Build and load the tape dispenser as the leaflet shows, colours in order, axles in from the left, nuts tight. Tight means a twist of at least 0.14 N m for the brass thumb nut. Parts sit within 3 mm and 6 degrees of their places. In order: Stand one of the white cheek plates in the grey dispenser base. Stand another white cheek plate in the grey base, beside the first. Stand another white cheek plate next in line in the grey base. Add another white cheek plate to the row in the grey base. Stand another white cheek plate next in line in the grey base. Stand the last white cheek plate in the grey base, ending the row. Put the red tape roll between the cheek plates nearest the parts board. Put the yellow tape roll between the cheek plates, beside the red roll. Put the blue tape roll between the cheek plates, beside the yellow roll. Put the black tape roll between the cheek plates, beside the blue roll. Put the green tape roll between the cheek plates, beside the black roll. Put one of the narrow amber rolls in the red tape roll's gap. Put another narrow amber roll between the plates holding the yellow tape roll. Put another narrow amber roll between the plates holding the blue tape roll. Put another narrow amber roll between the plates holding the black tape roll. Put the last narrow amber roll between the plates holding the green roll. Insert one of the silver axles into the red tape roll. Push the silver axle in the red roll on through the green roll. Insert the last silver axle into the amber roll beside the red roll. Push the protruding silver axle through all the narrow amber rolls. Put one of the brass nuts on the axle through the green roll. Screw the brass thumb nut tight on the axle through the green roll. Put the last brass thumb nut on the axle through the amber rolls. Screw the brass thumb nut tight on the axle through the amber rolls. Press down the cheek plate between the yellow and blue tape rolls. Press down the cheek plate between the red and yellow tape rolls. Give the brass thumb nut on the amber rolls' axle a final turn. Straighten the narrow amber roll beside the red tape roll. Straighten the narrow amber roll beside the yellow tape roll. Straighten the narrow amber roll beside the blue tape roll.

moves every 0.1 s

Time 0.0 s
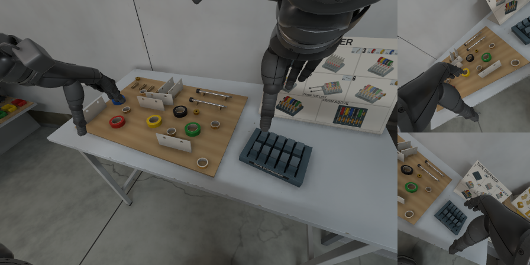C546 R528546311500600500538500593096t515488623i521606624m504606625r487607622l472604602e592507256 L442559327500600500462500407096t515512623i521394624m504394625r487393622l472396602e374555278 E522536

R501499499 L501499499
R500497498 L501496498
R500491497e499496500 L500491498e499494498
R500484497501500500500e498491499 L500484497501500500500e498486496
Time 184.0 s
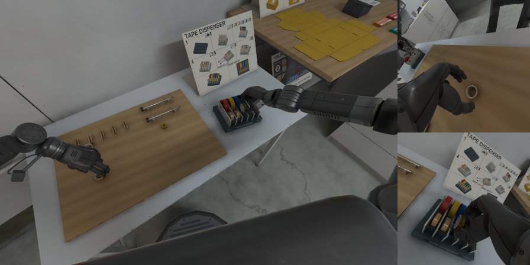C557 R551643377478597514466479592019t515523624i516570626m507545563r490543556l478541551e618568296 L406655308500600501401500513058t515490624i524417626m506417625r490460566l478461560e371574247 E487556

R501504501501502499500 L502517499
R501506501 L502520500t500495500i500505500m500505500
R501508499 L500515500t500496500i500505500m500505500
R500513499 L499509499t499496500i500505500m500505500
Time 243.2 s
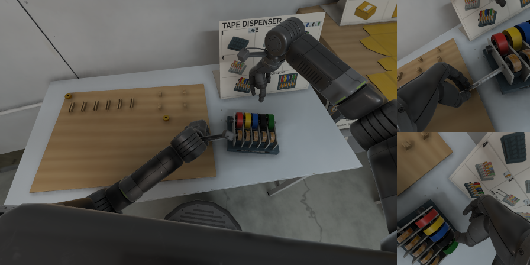C560 R554621358515590458482544588029t515517624i515578626m506544574r490540566l479539559e596576294 L507646325524597502508500400005t515464624i525445626m506444625r490460560l479460554e433627262 E507558

L488499499501500501500r500499497l500500498
L488496501507502504500
L491492503514504508500
L493488505520506512500r499499498l500499499
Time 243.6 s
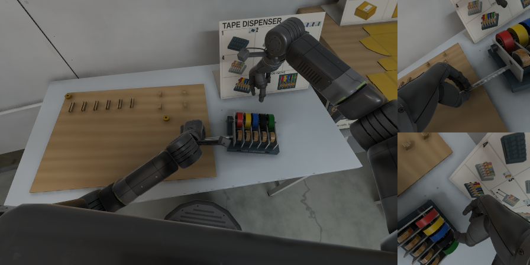C560 R554621358515590458482544588029t515517624i515578626m506544574r490540566l479539559e596576294 L502644327516598514504514401005t515465624i525445626m506444625r490459558l479460553e429626261 E507558

L494486507523507514500
L496487506520506512500
L497491504514504509500r500499499l500499499e491496504
L498495501508502505500e494497504
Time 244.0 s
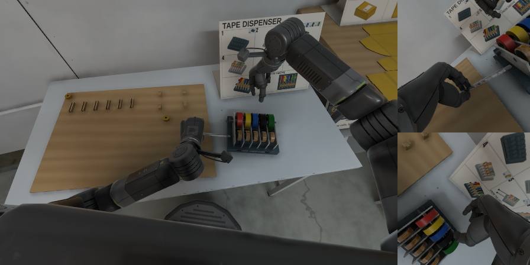C560 R554621358515590458482544588029t515517624i515578626m506544574r490540566l479539559e596576294 L500640330503592538493538408005t515465624i525445626m506444625r490458556l478459551e425625263 E507558

L499498500e497499501
hold
hold
L501499499499498497500
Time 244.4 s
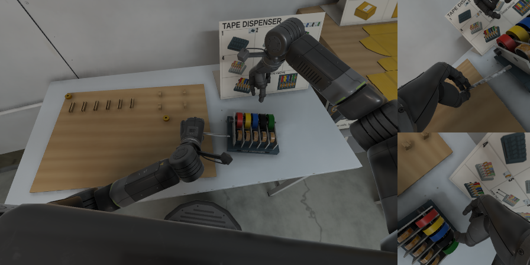C560 R554621358515590458482544588029t515517624i515578626m506544574r490540566l479539559e596576294 L500640330503592539493539408005t515465624i525445626m506444625r490457556l478459551e424625263 E507558

L502499499499497495500
L502499499499498496500
L503498499500499498500
L506498499
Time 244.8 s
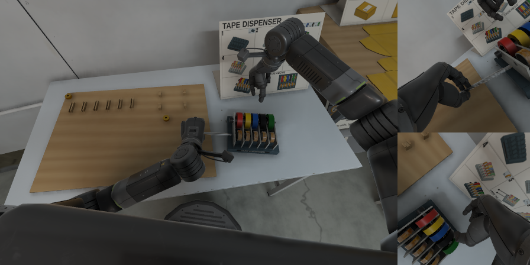C560 R554621358515590458482544588029t515517624i515578626m506544574r490540566l479539559e596576294 L502639330506592538497538408005t515465624i525445626m506444625r490457556l478459551e426626262 E507558

L508499498
L509499498
L509499498
L507499499
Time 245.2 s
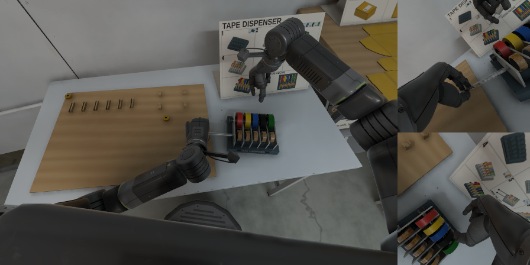C560 R554621358515590458482544588029t515517624i515578626m506544574r490540566l479539559e596576294 L506640330506592538497539408005t515465624i525445626m506444625r490457556l478459551e429626262 E507558

L504499499
hold
hold
hold
L503498499
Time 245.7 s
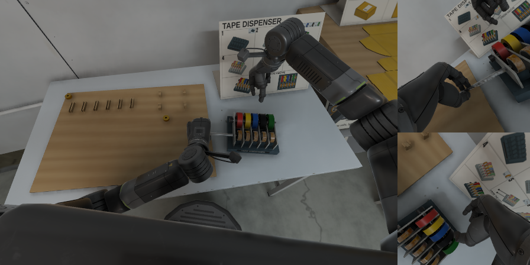C560 R554621358515590458482544588029t515517624i515578626m506544574r490540566l479539559e596576294 L506640330506592538497539408005t515465624i525445626m506444625r490457556l478459551e430627262 E507558

L507498499
L512499498
L516499498t503482494i497511496m500507498
L520498498e518501505
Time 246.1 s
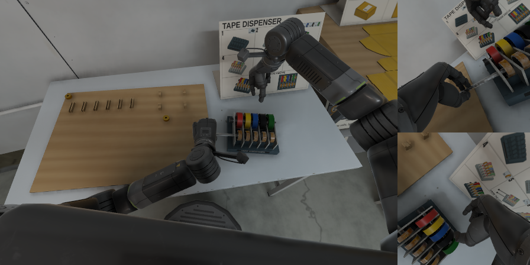C560 R554621358515590458482544588029t515517624i515578626m506544574r490540566l479539559e596576294 L512640330506592538497538408005t515465624i524446626m506444625r490457556l478459551e435627263 E507558

L521498498e520501506
L523498497e521501504
L523499497
L523499497
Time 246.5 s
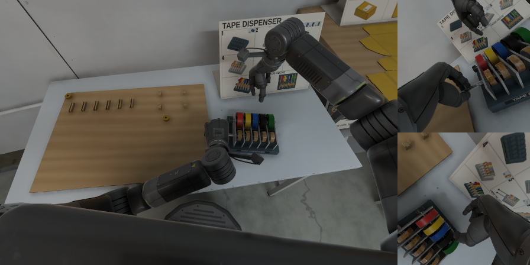C560 R554621358515590458482544588029t515517624i515578626m506544574r490540566l479539559e596576294 L522640329506592538497538408005t515465624i524446626m506444626r490457556l478459551e444628264 E507558

L522499497
L517498498
L511499498
L505500499
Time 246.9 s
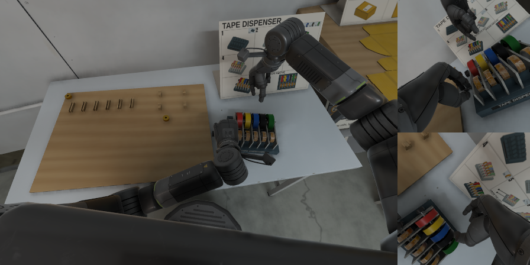C560 R554621358515590458482544588029t515517624i515578626m506544574r490540566l479539559e596576294 L528639328506592538497539408005t515464624i524445626m506444626r490457556l478459551e451627265 E507558

hold
hold
Lt503487496i498508497m499506497
L499501499t501495499i499503499m500502499
Lt500501500i500499500m500499500
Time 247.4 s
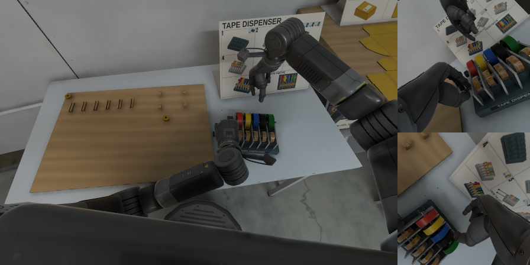C560 R554621358515590458482544588029t515517624i515578626m506544574r490540566l479539559e596576294 L528639328506592538497539408005t515465624i524445626m506444626r490457556l478459551e451627265 E507558

Lt500501500i500499500
Lt500502500i500498500m500498500
Lt500502500i500498500m500497500
L499494498t500505500i500493500m500493500r500501501l500501501
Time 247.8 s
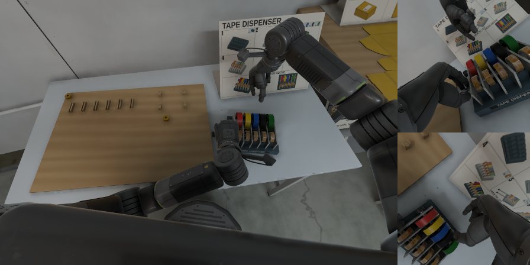C560 R554621358515590458482544588029t515517624i515578626m506544574r490540566l479539559e596576294 L528640328506592538497538408010t514467624i524443626m506442626r490457556l478459551e451627264 E507558

L497488495t500506500i500491500m500492500r500503503l501502503
L487484492500501501500t501503500r500502506l501502505e491500501
L473486490500501502500i499497500m500498500r500501504e478501499
L457495491500502503500i499500499m500500499r500500503e460501495
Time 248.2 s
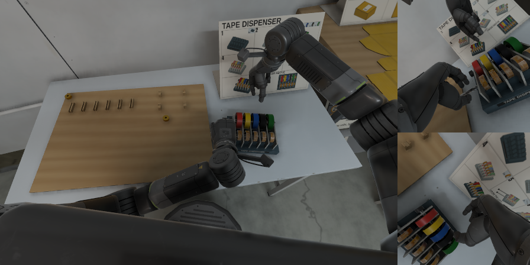C560 R554621358515590458482544588029t515517624i515578626m506544574r490540566l479539559e596576294 L523635326505592538496539408022t515472624i524434626m506434626r490460561l479461555e447628264 E507558

L450507493500502503500r500500502l500500502e450500491
L464514498501501502500r500500502
L485517502r500500502l500500502
L505512502500500501500r500500502
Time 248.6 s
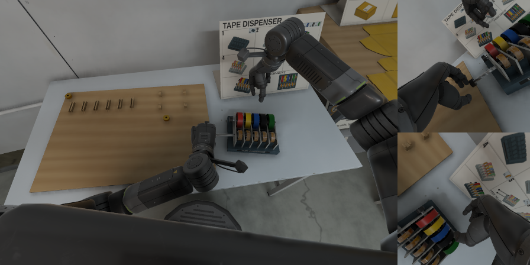C560 R554621358515590458482544588029t515517624i515578626m506544574r490540566l479539559e597576294 L509640325503592539493539408022t515472624i523435625m506435625r490460563l478461557e433627261 E507558

L516505501r500500502l500500502
L521500499r500500502
L521499498
L520499497
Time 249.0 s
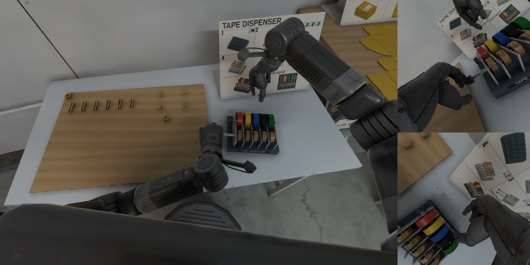C560 R554621358515590458482544588029t515517624i515578626m506544574r490540566l479539559e596576294 L516641325503592539493539408022t515472624i523435625m506435625r490460566l478461559e439628262 E507558

L520499498e518500504
L518499498e516499505
L515499498
L510499498
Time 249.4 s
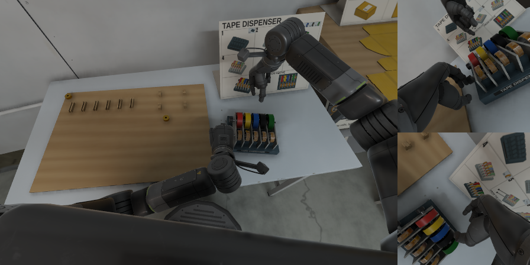C560 R554621358515590458482544588029t515517624i515578626m506544574r490540566l479539559e596576294 L524641324503592539493539408022t515472624i523435625m506435625r490460566l478461559e446628263 E507558

L506499499
hold
hold
hold
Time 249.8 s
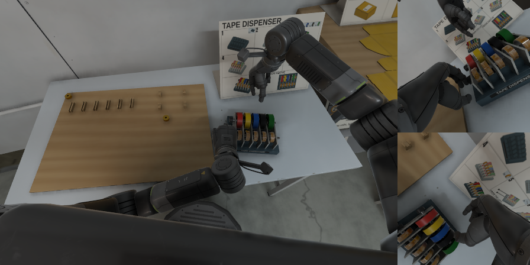C560 R554621358515590458482544588029t515517624i515578626m506544574r490540566l479539559e596576294 L526641324503592539493539408022t515472624i523435625m506435625r490460566l478461559e448628263 E507558

L496499499t500506500i500494500m500494500
L494497499t500509500i500491500m500491500
L492490496
L492483493
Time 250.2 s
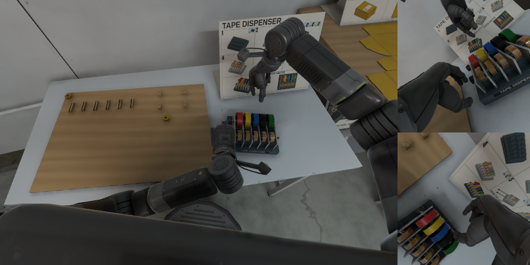C560 R554621358515590458482544588029t515517624i515578626m506544574r490540566l479539559e596576294 L524639323503592539493539408038t515480625i523427625m506426625r490460566l478461559e447628263 E507558

L494481492
L497483492
L499489495
hold
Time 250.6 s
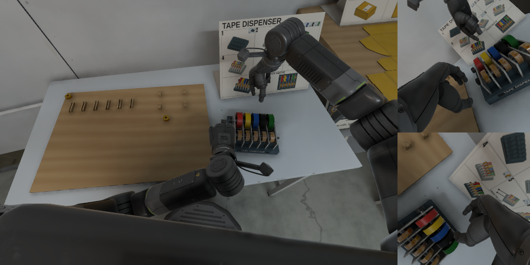C560 R554621358515590458482544588029t515517624i515578626m506544574r490540566l479539559e596576294 L522633321503592539493539408039t515480624i523426625m506426625r490460566l478461559e447628262 E507558

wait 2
Lt500501500i500498501m500501500
Lt500508501i499490502m499509496
Lt500519501i496480501m499522480
Lt500526499i493477499m499528461
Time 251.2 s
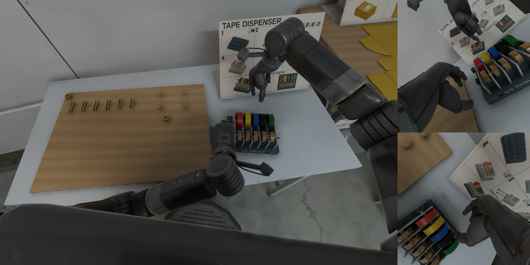C560 R554621358515590458482544588029t515517624i515578626m506544574r490540566l479539559e596576294 L523633321503592539493539408047t515488626i522415627m506437618r490460566l478461559e447628262 E507558

Lt500524498i494479497m500519457
Lm501507475
Li498495498m501501489
Lm501500496
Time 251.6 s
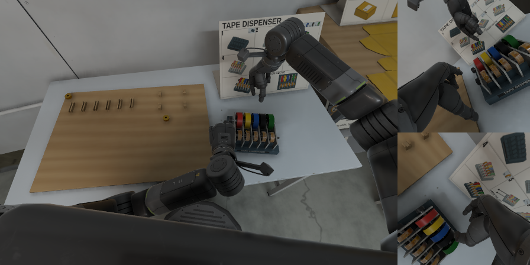C560 R554621358515590458482544588029t515517624i515578626m506544574r490540566l479539559e596576294 L523633321503592539493539408070t515512623i516396624m506456578r490460566l478461559e447628262 E507558

hold
hold
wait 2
Rt500498500i501501500 L496497499t500491501i500504500
L491493498500501500500t500485501i500510500
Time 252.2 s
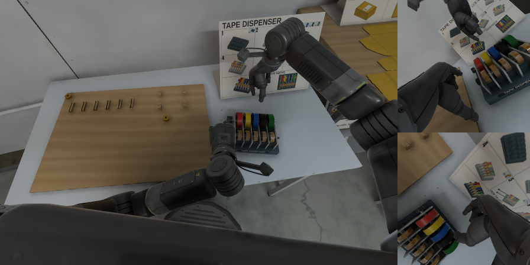C560 R554621358515590458482544588029t515517624i515578626m506544574r490540566l479539559e596576294 L522633321503592539493539408067t515510623i515400625m507456575r490460566l478461559e447628262 E507558

Rt500499500 L484484498499503500500t500484501i500510500e488499506
L477478501497505501500t500487500i500507499e482497511
L464485514494510503500t500486500i500508499e466493517
L453496528491515504500t500487500i500511500e447486522
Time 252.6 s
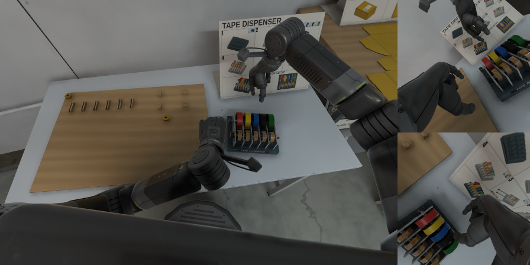C560 R554621358515590458482544588031t515515624i515578626m506544575r490540566l479539559e596576294 L513627322504594534484534407042t515491624i515412625m507456575r490460566l478461559e438627266 E507558

L445502537489519505500t500495500i500512500
L443503540488520505500t500497500i500505500
L444504539488520504500t500498500i500504500
L444504538489520504500
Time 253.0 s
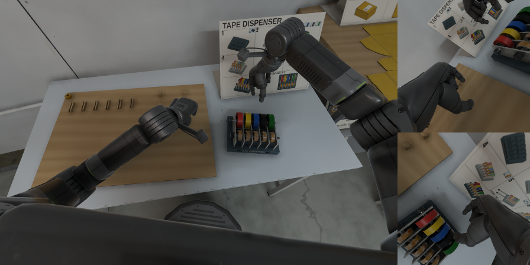C560 R554621358515590458482544588031t515515624i515578626m506544575r490540566l479539559e597576294 L490629338504598517457517412030t515484624i515422625m507456575r490460566l478461559e412615276 E507558

L445505537489520504500i500505500m500501499
L448507536489518504500i500501500
L461515528492513502500t500495499i500505499l501500500
L476522517495509501500t500499500i500499500
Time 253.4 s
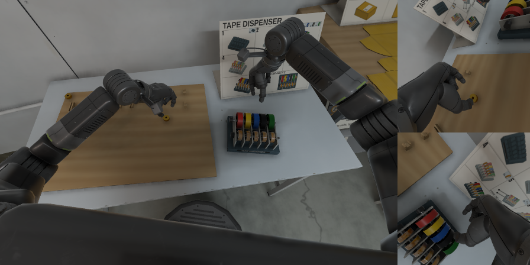C560 R554621358515590458482544588031t515515624i515578626m506544575r490540566l479539559e597576293 L470633352501600503435503424025t515482624i515426625m507457574r490460566l478461559e397601281 E507558

L488524507497505501500t500501500m500500501
L496518501
L501511498
hold
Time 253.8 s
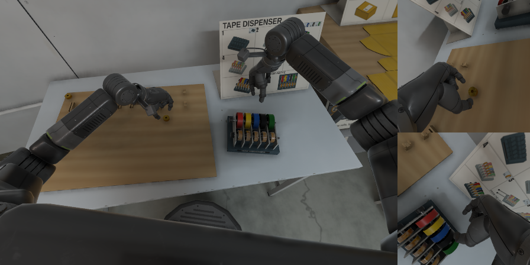C560 R554621358515590458482544588031t515515624i515578626m506544575r490540566l479539559e597576293 L467641354500600500432500427026t515482624i515425625m507457575r490460566l479461559e396601281 E507558

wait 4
R501499499 L501499499
hold
hold
hold
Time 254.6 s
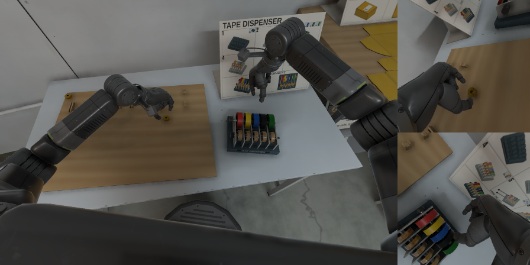C560 R554621358515590458482544588031t515515624i515578626m506544575r490540566l479539559e597576293 L467641354500600500432500427026t515482624i515425625m507457575r490460566l479461559e397602281 E507558

L501507499t500495500i499505500
L501516499
L500519499i500505500
L500515499t500497500i500506500
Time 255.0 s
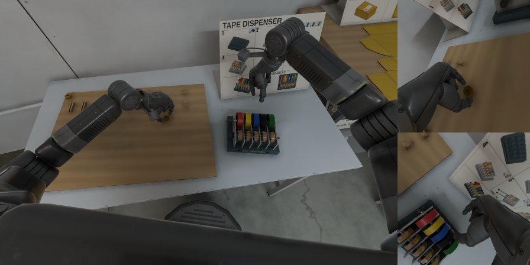C560 R554621358515590458482544588031t515515624i515578626m506544575r490540566l479539559e597576293 L467647354500600500432500427019t515478624i515430625m507457575r490460566l479461559e398603280 E507558

L500509499t500497500i500506500
L500504499t500497500i500506500
L500501499t500496500i501506500
Lt500496500i501506500
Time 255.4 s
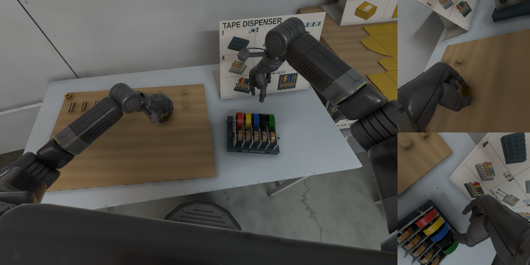C560 R554621358515590458482544588031t515515624i515578626m506544575r490540566l479539559e597576293 L467649354500600500432500427013t515475624i515435626m507457575r490460566l479461559e398604279 E507558

Lt500499500i500503499
Lt500495499i501507498m500500498r500500499l500500499
Lt501489497i502512496m500500497r500500497l500500497
L500498499t501486496i502514495m500500497
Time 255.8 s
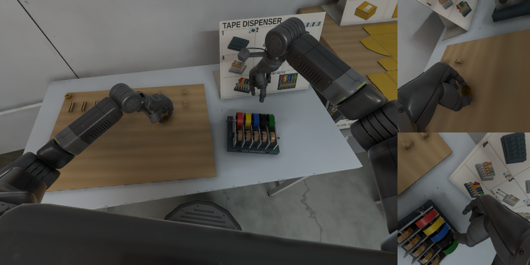C560 R554621358515590458482544588031t515515624i515578626m506544575r490540566l479539559e597576293 L467649354500600500432500427012t515474624i515437625m507457572r490460564l479461558e398604279 E507558

L500492499m500500497r500500497l501500497
R500498497 L501482499t501486497i502514496m500500497r500500497l501499498
R495496488503498499500 L504469500499499500500t502485497m500500497l501499498
R489494476506496498500 L510461500496497501500m500500497r500500497l500500498
